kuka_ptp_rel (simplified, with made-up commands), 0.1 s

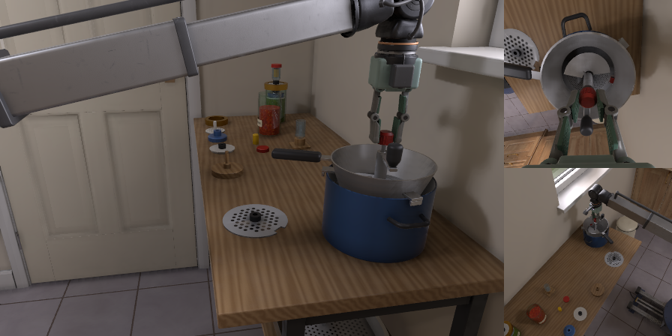R joints -2 101 239 228 0 -101 -77, 960 39 214, 0 0 -100, 98 -18 0, 27. Torso joints 551. Base. Camera 607 -579 418, 16 91 -38, 99 -17 0

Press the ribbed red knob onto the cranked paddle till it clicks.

PTP_REL {A1 0.00, A2 -0.19, A3 -0.3, A4 -0.3, A5 0.00, A6 0.19, A7 0.00}
GRIP(0.0)
